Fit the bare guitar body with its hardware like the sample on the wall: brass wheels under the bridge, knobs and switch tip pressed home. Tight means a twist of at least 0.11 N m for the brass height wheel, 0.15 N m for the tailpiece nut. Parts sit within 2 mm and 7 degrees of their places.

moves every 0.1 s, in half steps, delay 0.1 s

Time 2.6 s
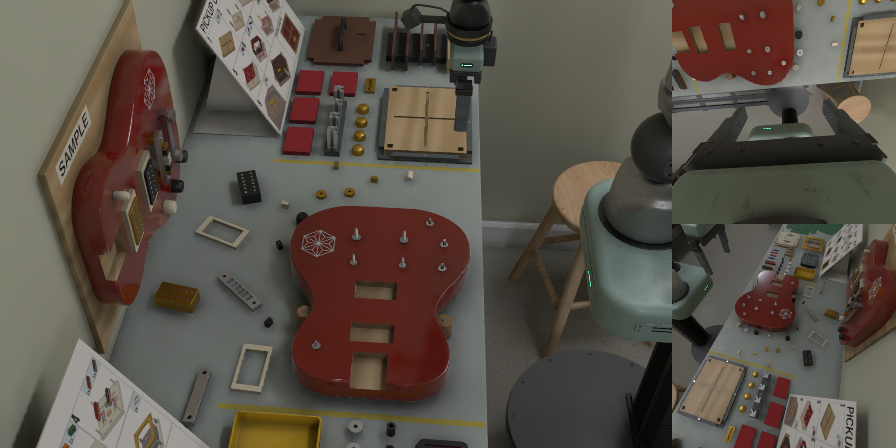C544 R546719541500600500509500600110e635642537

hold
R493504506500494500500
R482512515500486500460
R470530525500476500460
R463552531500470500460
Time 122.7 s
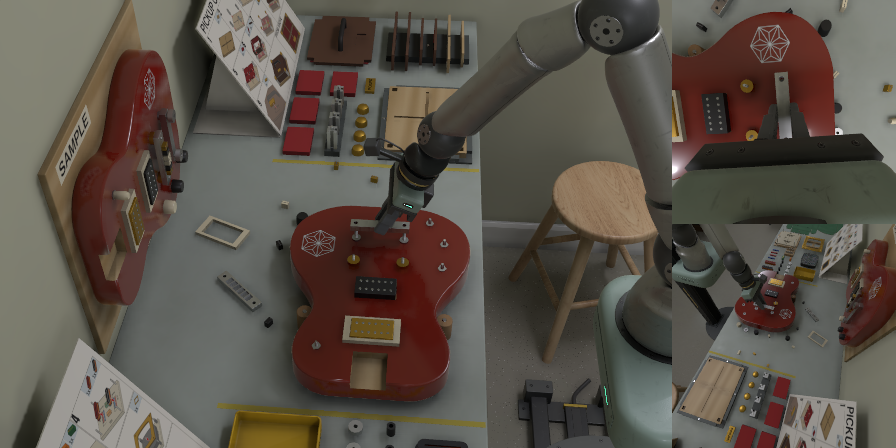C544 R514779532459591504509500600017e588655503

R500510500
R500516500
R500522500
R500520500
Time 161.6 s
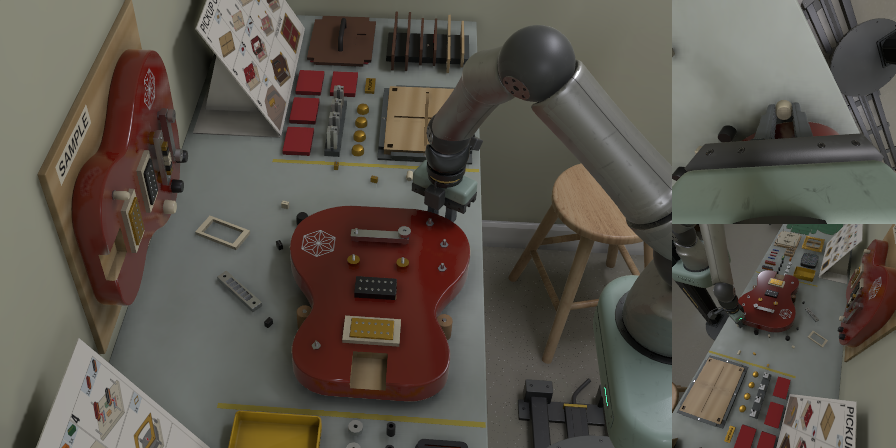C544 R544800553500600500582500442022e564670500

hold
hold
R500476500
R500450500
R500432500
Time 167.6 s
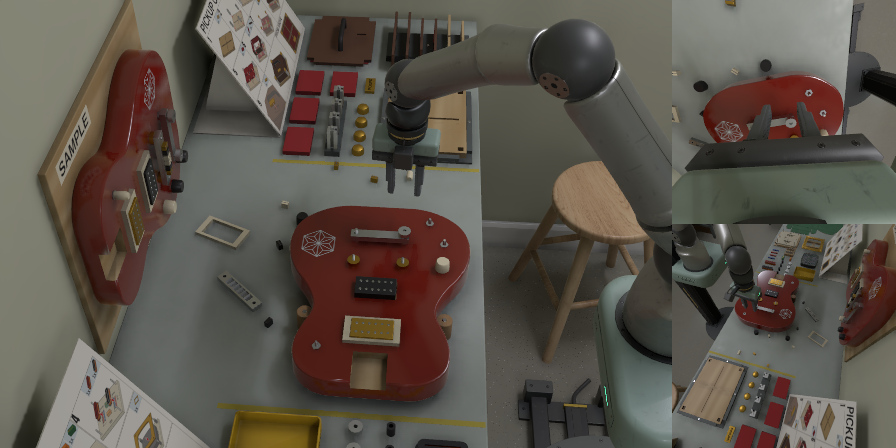C544 R523769551500600499599499485036e569663492

R480558542500492500500
R489576517
R496580505
R502572501501500503500
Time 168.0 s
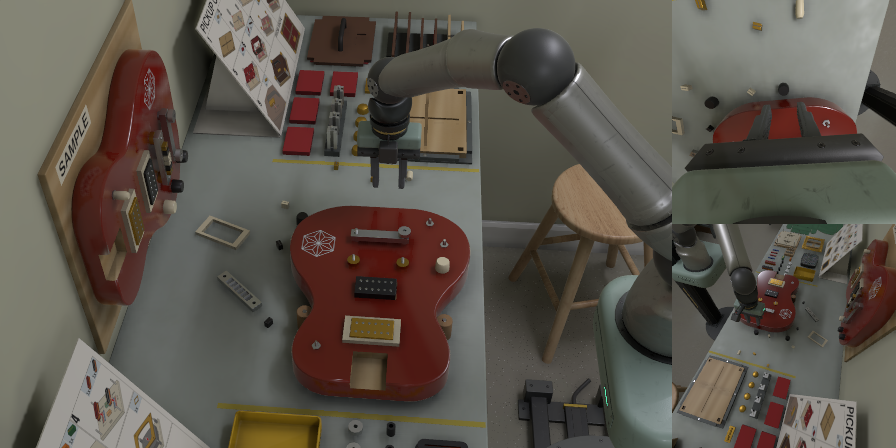C544 R519782559501600500600499491036e561673499

R501556498
R501530498
hold
hold
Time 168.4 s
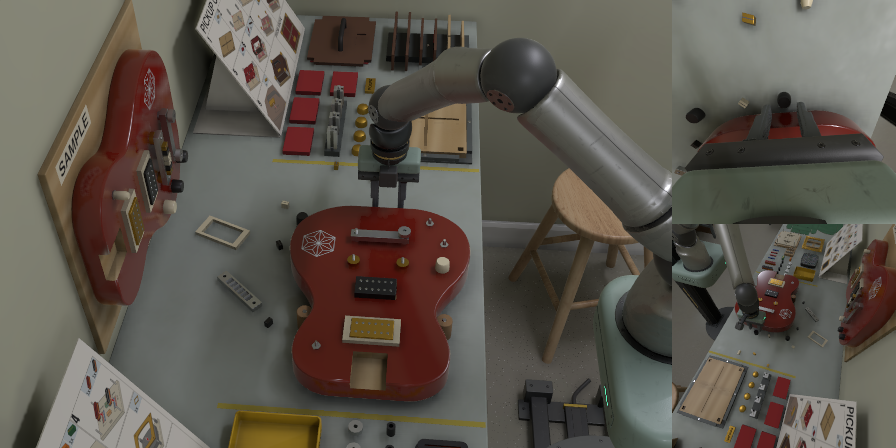C544 R519792559500600500600500491036e558676501

hold
R500520500
R500538500
R501540503
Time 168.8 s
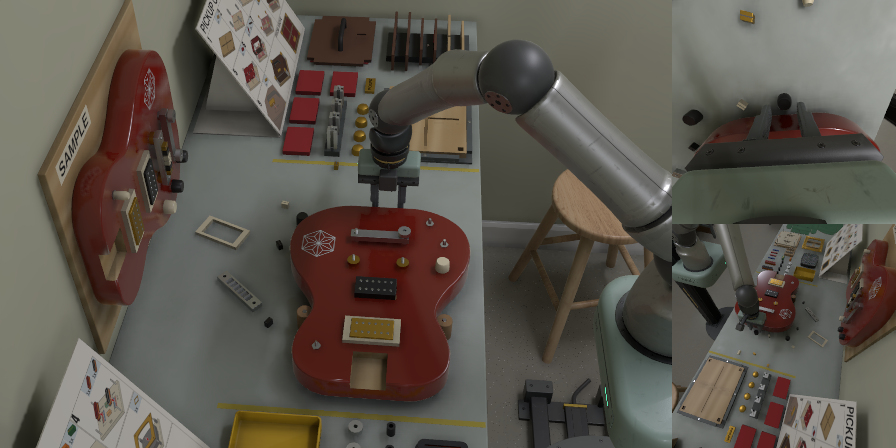C544 R519796559500600500600500491036e557678502

R502528501
R500514500
hold
R500500500
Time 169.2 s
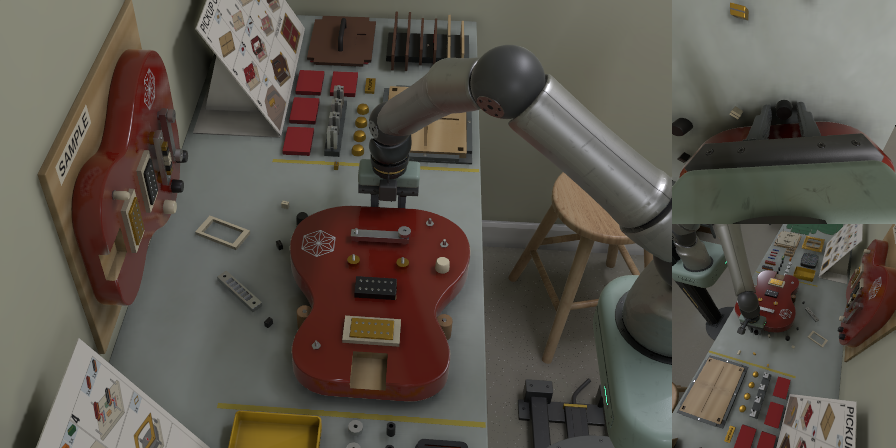C544 R519800559500600500600500491036e556680503

R500500500500500500464
hold
hold
hold
hold
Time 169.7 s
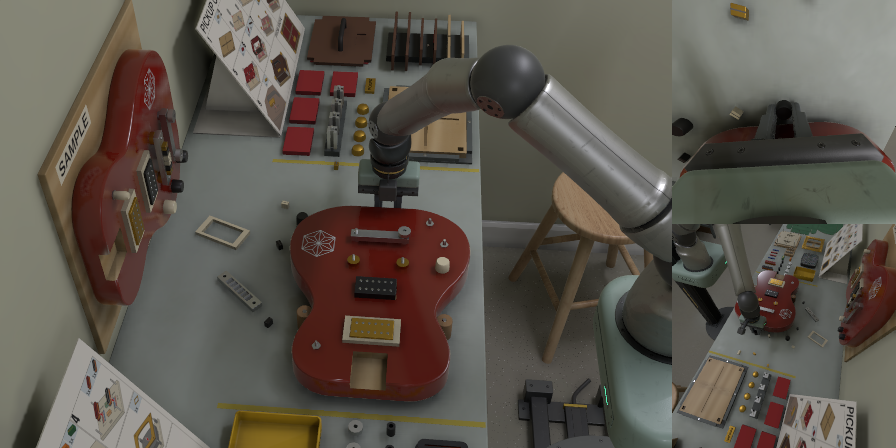C544 R519800559500600500600500491022e556680503

hold
R501472498
R501442496
R507422492
R512418485
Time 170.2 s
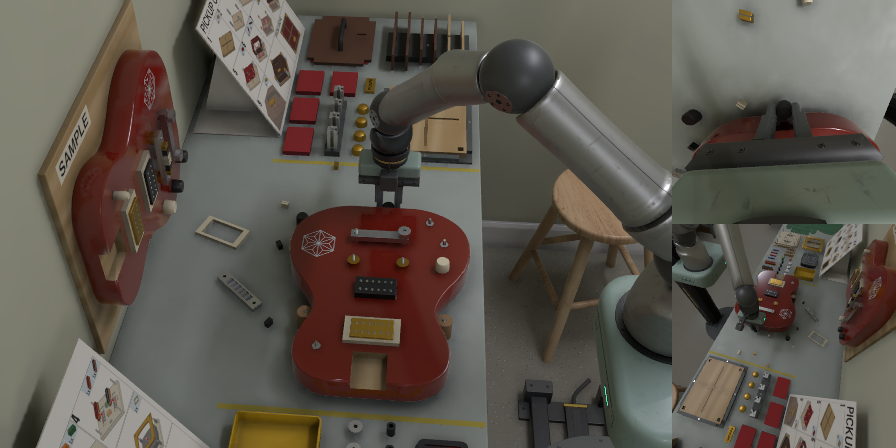C544 R520789558499600500600501491022e560674500

R525422467
R539436451
R551460436
R559486426
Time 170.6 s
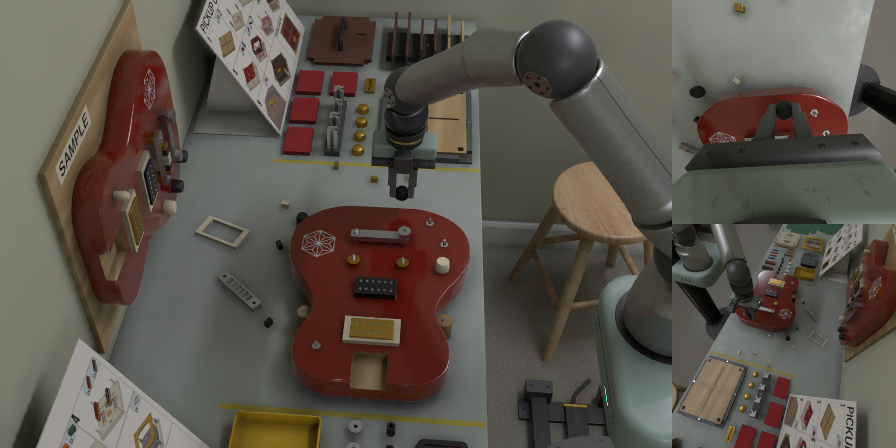C544 R528775548499600500600501491022e571661490

R564502419e547462453
R561510420e545468459
R549522437
R534530459
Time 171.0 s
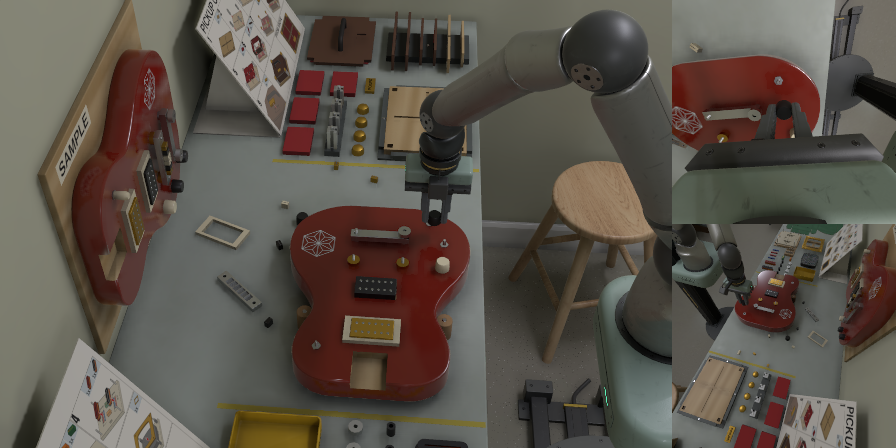C544 R541777531499600500600501491022e581654482

R514520480
R504506495
hold
R500500500
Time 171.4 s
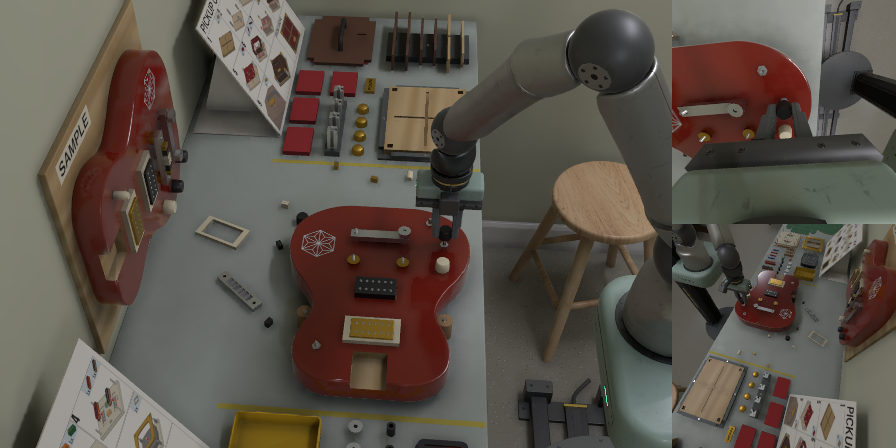C544 R543780529500600500600500491022e581654482

hold
R500506500
R500514500
R500516500
R498512499
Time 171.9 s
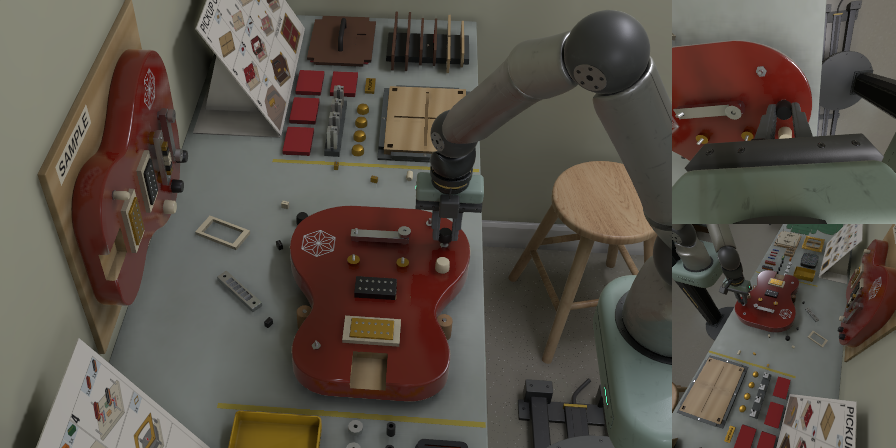C544 R543782529500600500600500491022e579655483

R498512499
R500514500
R500510500
R500504500
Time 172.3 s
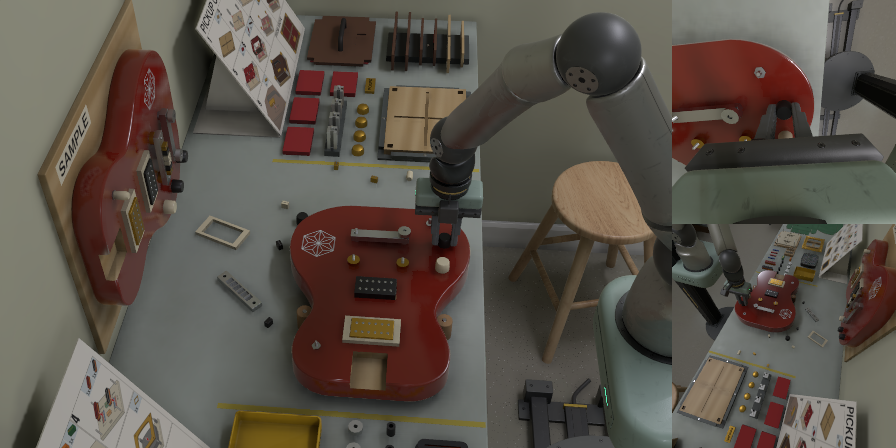C544 R543785529500600500600500491022e578656483

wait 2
R500508500
R500516500
R500522500
R500526500501500498500
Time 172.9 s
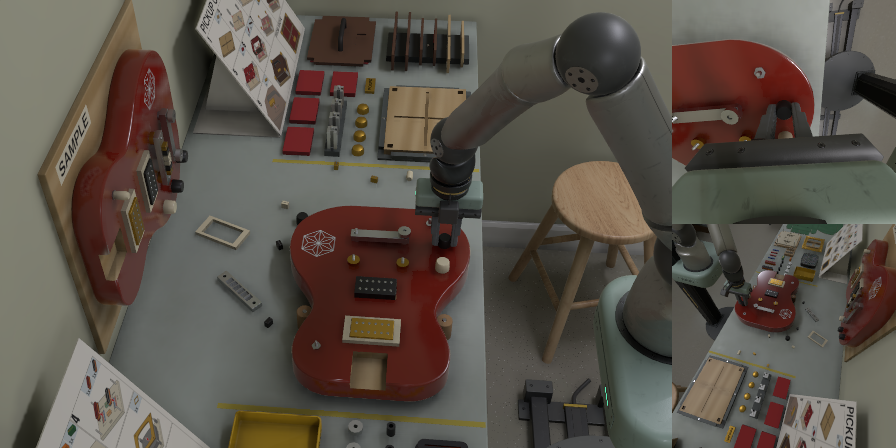C544 R543785529499600500600501490022e577656484

R500526500
hold
hold
hold
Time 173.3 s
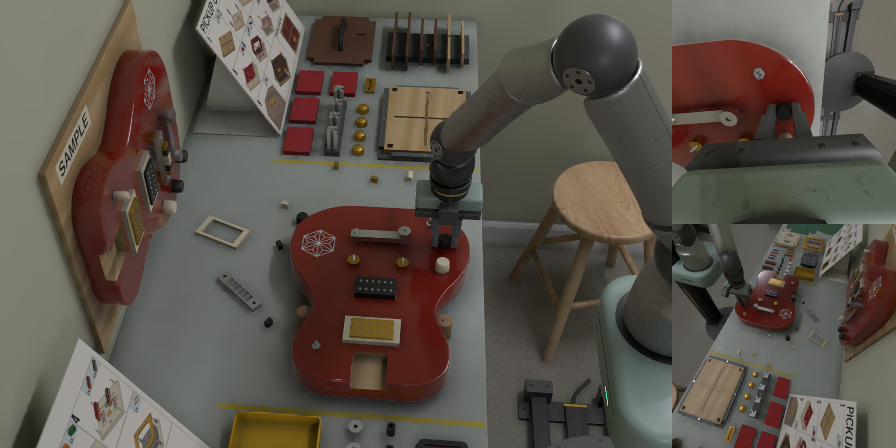C544 R543786529500600500600500490022e577656484

R500512500
R500504500
R500500500
R498498499
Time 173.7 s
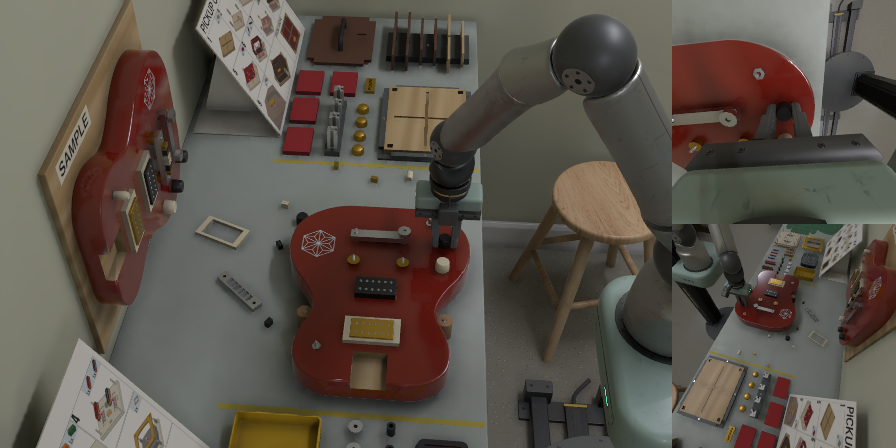C544 R543786529500600500600500490022e577656484

R498496499
hold
hold
R500496500500500500510
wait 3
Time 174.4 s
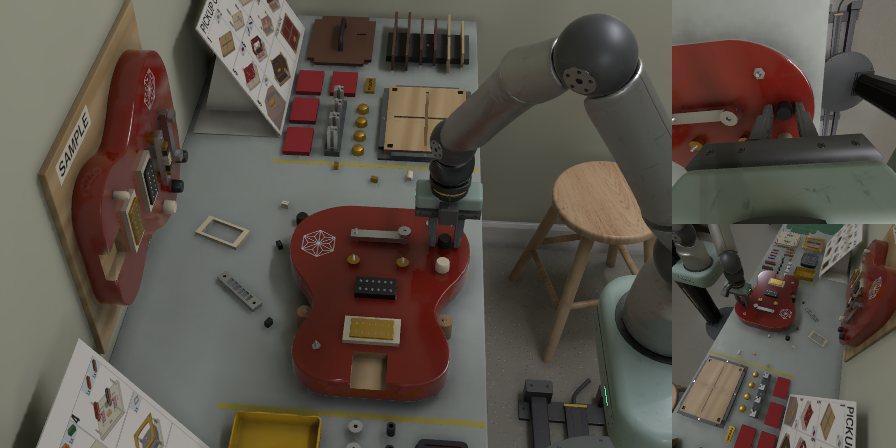C544 R543785529500600500600500491032e577656483

hold
hold
R496472501500498500500
R487446506500492500500
R461450520500472500500
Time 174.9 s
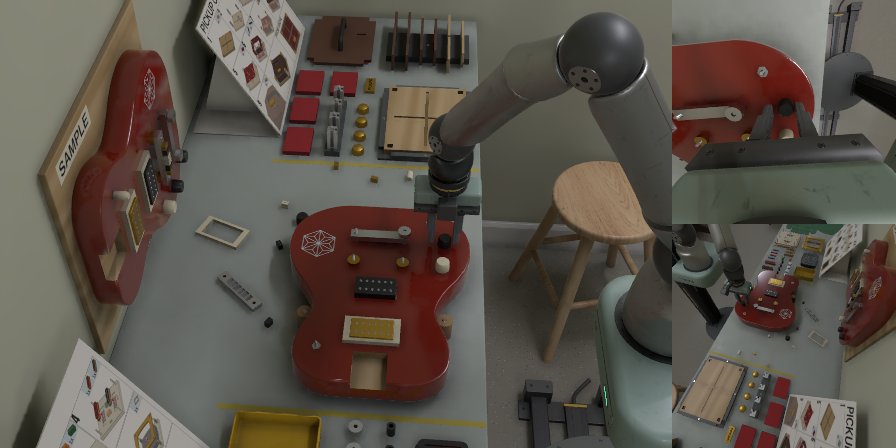C544 R542779529500600500600500493032e581654482

R428470533500450500505
R410488542500438500500
R405496544500434500500
R404500546500432500500
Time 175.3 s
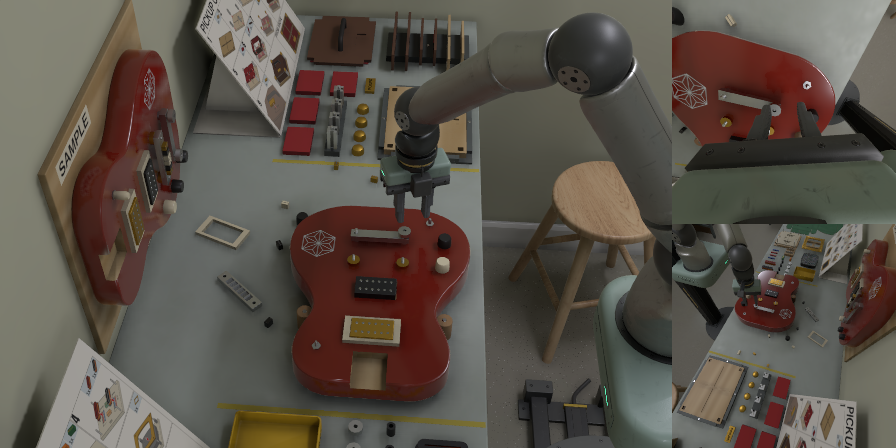C544 R523775538500600500593500537037e573659488

R404498546500432500500
R405498544500434500500
R403500543499434502500
R402500545499434502500
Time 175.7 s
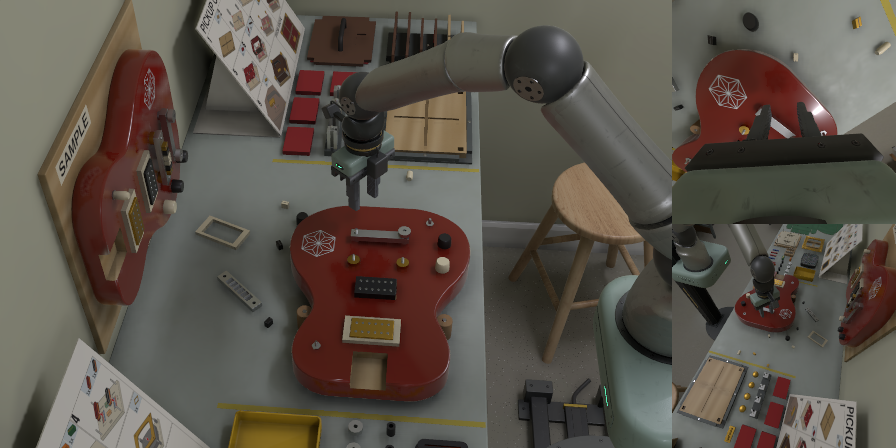C544 R502775548500600500562500578037e562671498

R404500546500434500500
R408508543500436500500
R418522538499442502500
R445546527501462503500
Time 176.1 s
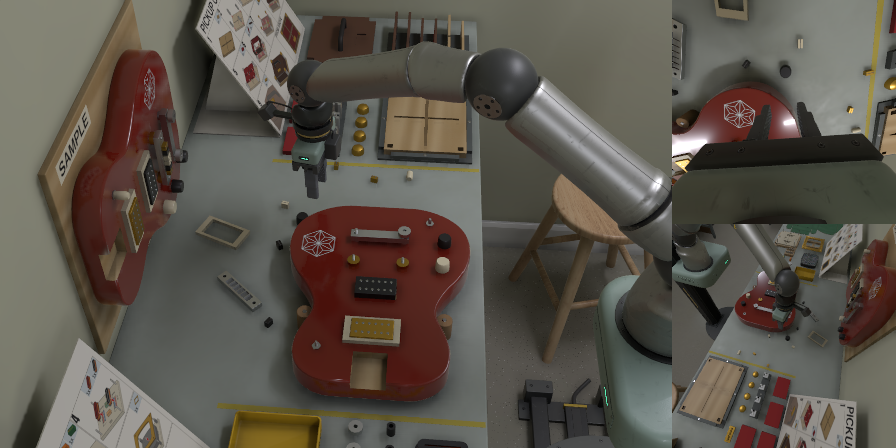C544 R482777557501600499518501598037e552689510

R472566513501482503500
R488566504501492503500
R495554502
R500530500
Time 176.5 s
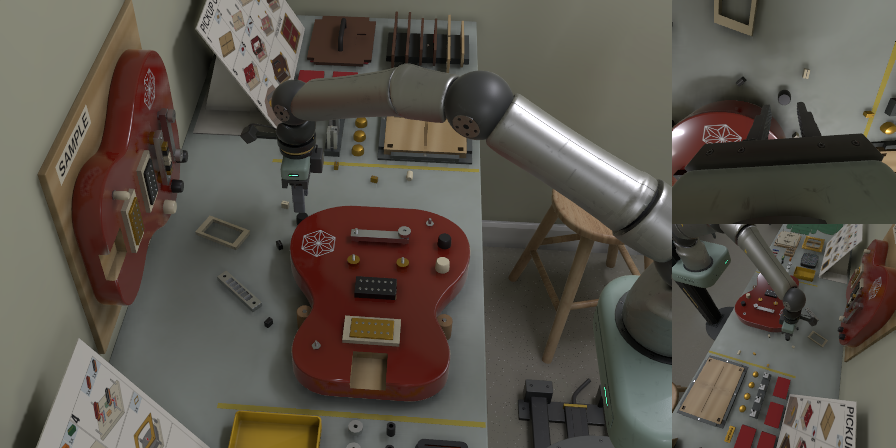C544 R478790559500600500509500600037e548698513

hold
R500500500
R500500500
R500504500
R500520500
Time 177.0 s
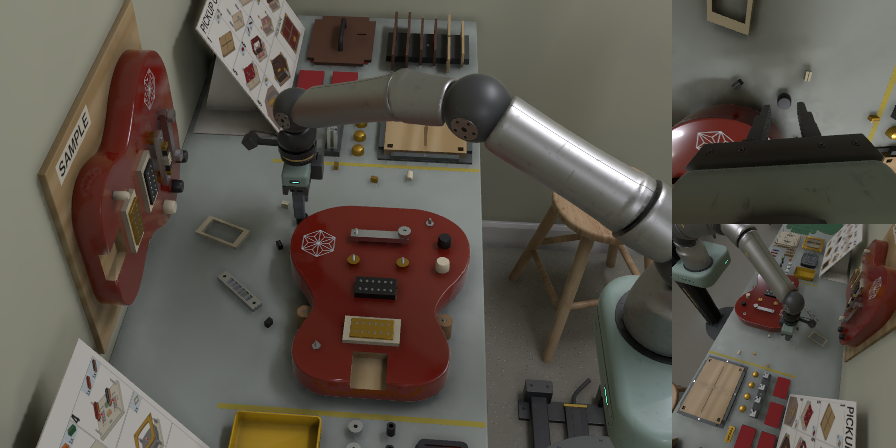C544 R478792559500600500509500600037e548699513

R500538500
R500538500
R500528500
R500514500
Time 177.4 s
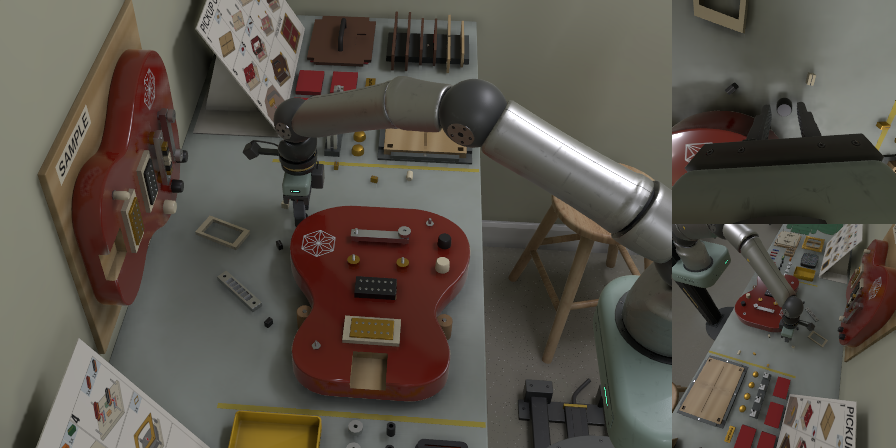C544 R478799559500600500509500600037e547702514

R500504500
hold
R500500500500500500463
hold
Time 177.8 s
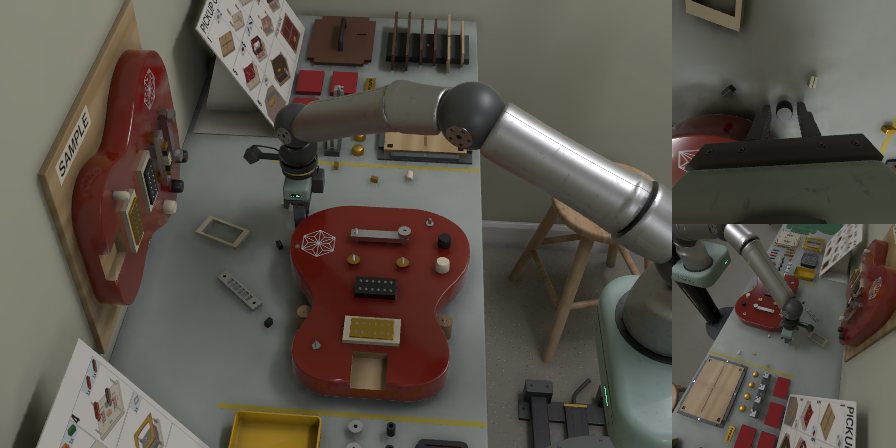C544 R478800559500600500509500600036e547703514

hold
hold
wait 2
R500472500
R503444499
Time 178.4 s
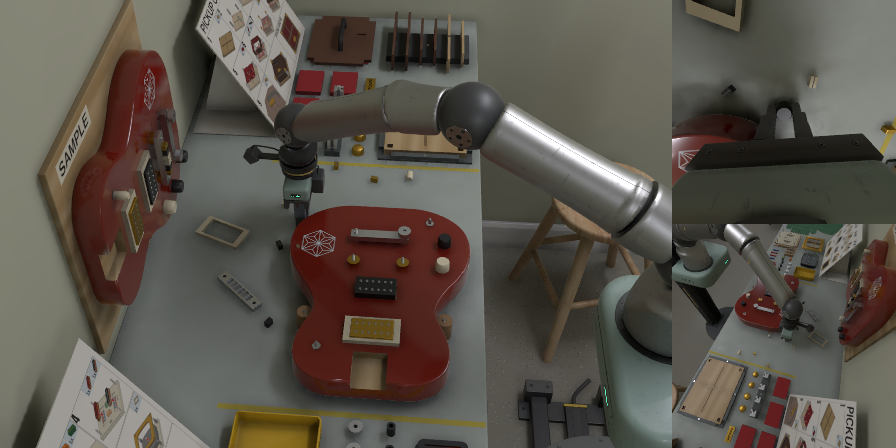C544 R478799559500600500509500600022e547701514

R510426497
R521424495499502497500
R545434487499504497500e530430475
R569450481500506500500e541416468
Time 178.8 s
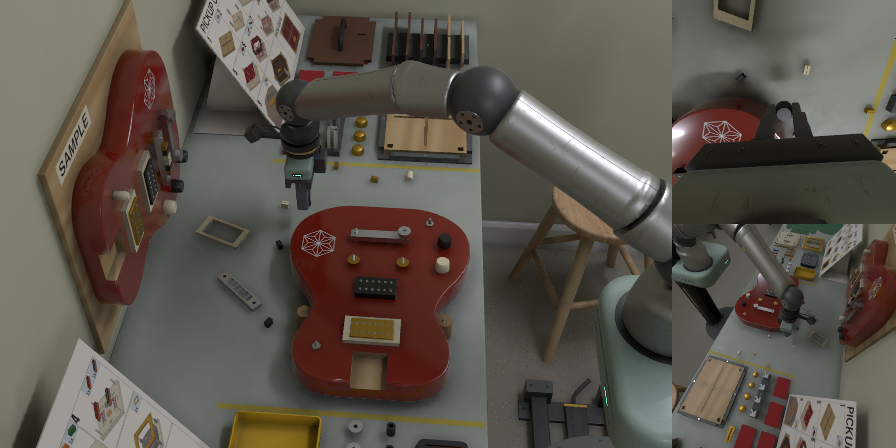C544 R482783558500600500510500599022e552689510

R586470476500510500500
R595488473500510500500
R600496473500510500500
R600496473499510497500
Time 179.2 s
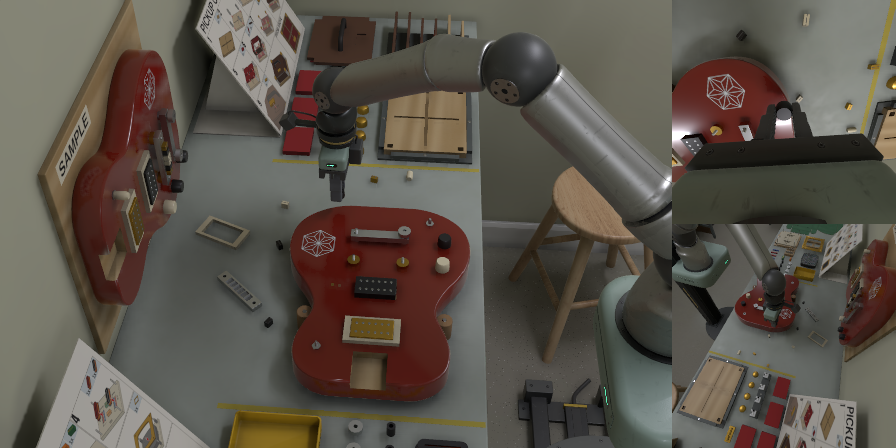C544 R501778552499600500517500599022e565671504

R600498473499510497500
R598498472500508500500
R598496472500508500500
R594498475499510497500
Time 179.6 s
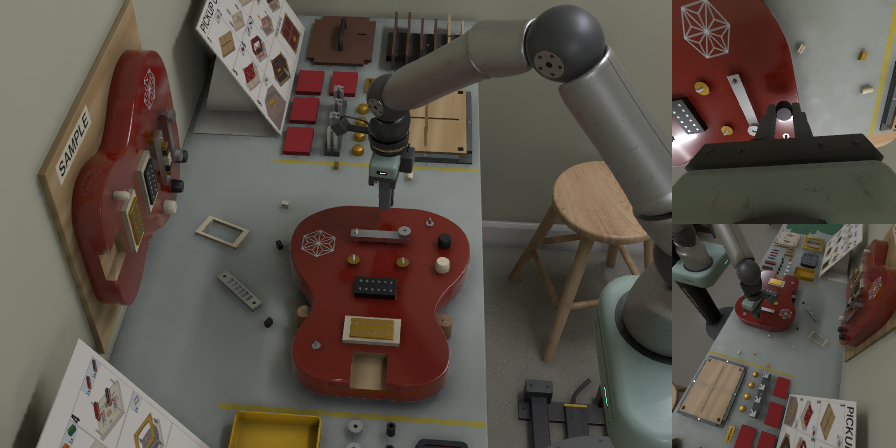C544 R523777546499600500524500597022e577659499

R573512480499508497500
R545522487500504500500
R519516494500502500500
R505504498
